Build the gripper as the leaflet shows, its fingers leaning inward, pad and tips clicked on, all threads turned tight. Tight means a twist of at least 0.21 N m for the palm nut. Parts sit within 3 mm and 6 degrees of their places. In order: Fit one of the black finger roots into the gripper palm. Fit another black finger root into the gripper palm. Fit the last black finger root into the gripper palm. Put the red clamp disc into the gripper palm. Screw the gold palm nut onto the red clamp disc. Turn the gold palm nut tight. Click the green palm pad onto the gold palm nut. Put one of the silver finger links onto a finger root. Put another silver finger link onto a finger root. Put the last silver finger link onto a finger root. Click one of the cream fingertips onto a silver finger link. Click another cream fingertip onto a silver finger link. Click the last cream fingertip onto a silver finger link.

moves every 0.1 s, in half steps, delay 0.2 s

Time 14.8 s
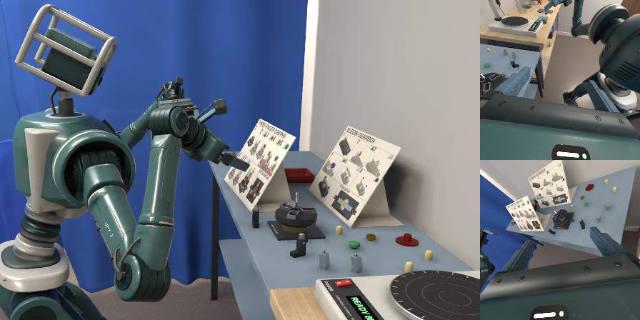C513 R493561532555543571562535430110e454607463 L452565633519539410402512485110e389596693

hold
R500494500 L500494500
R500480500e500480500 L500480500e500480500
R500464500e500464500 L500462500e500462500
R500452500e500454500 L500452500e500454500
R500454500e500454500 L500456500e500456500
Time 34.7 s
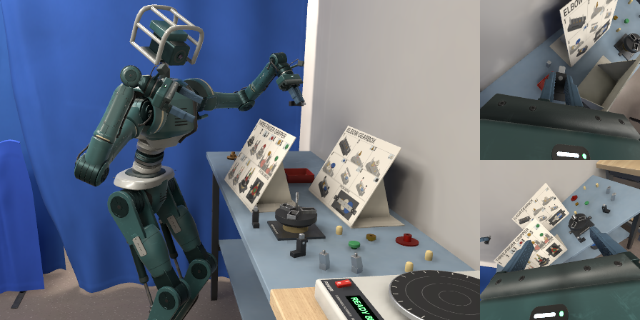C513 R467550627590543504487535407110e390595612 L564560771543579456428501431019e507567840

hold
hold
B500499500
B501496500
B502493501
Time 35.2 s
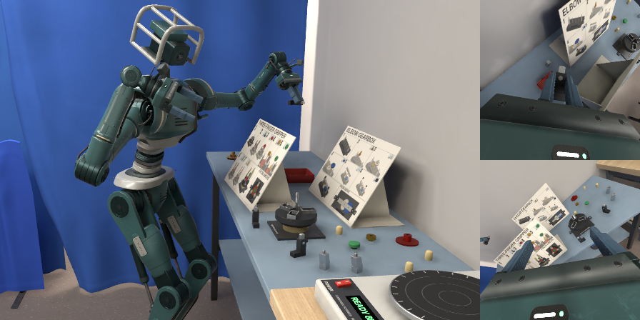C513 R467550627590543504487535407110e390595612 L564559771542579456427500431019e507566840

B503491501
B503488501
B504486501
B504483502
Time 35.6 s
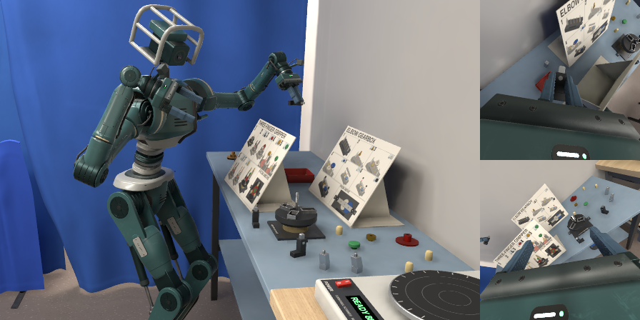C513 R467550624590543504487535407110e390595609 L563560768542579456428500431019e506566838

B505481502
B506478502
B507476502
B507473502
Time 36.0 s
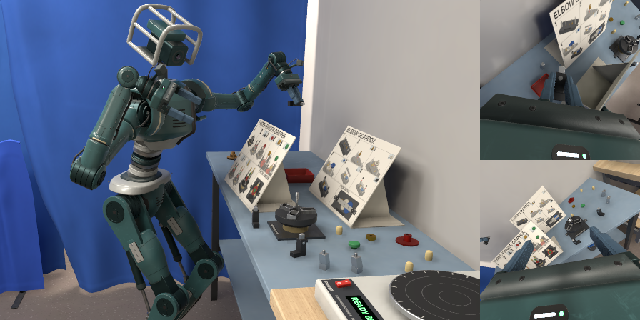C513 R467549616590543505488535407110e389595602 L562560762543579456428500431019e505566832

B507471502
B508469503
B508468503
B509466503
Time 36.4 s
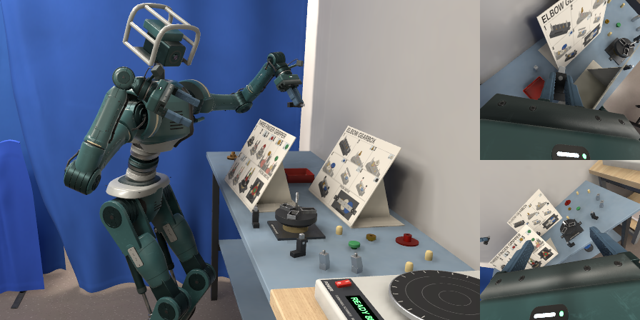C513 R466550605590543505488535407110e389595591 L561559751543579456428500430019e503566821

B509465503
B510463504
B510462504
B511461504
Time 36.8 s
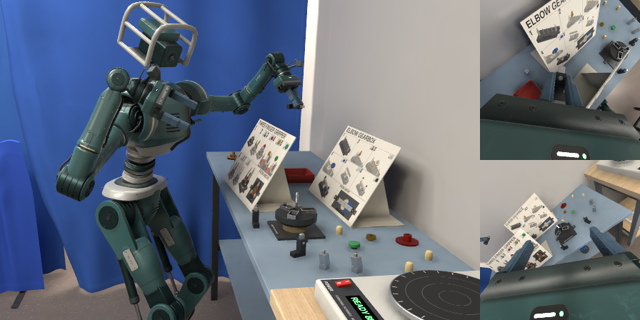C513 R466550591590543506489535407110e388595576 L559560737543579456429500430019e501566807

B511460503
B511459503
B510459504
B511459504
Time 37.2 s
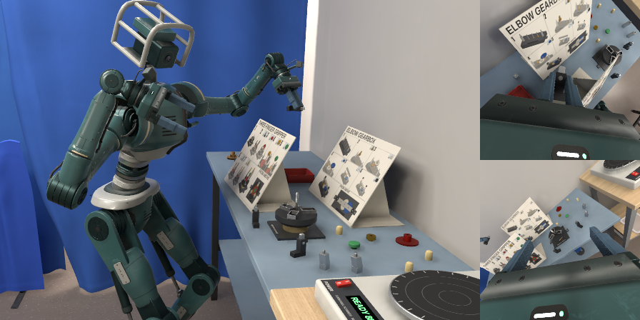C513 R466550574590543507490535407110e388595559 L557560722544579457430500429019e498566791

B511458504
B511458504
B511458504
B511459503
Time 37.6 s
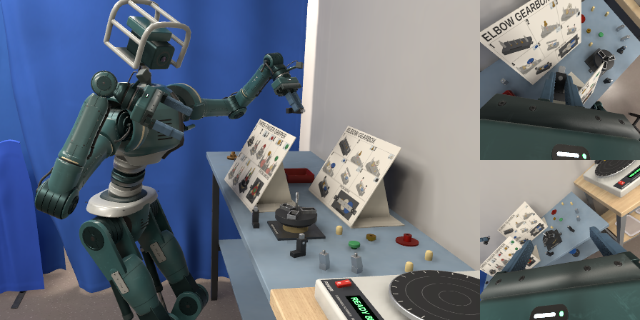C513 R465550557590543508491535407110e388595541 L555560706544579457431500428019e495566774

B511459503
B511460504
B510461504
B510462504
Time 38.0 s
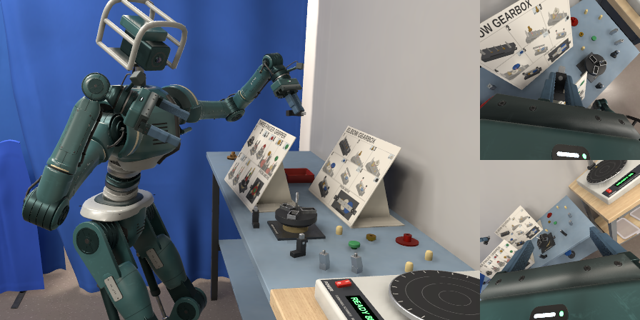C513 R465550539590543509492535407110e388595523 L553560689545579458431500427019e493566757

B510463503
B510464503
B509466503
B508468503
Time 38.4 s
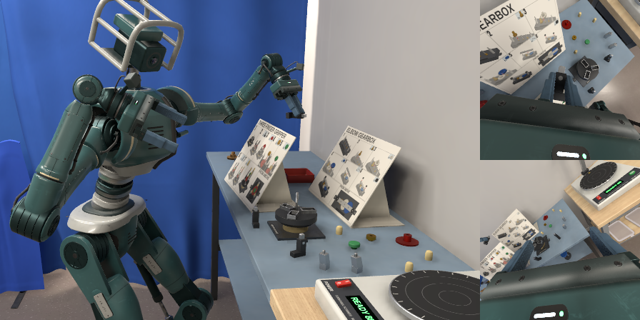C513 R465550524590543510493535407110e389595506 L552559674545579458432500427019e491566742

B508470503
B507472502
B507474502
B506476502
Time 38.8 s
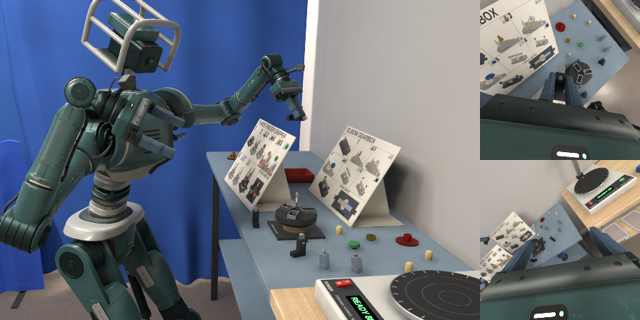C513 R465550511590543511494535407110e389595491 L551559662546579459433500426019e489566728

B506478502
B505480502
B505483502
B504485502
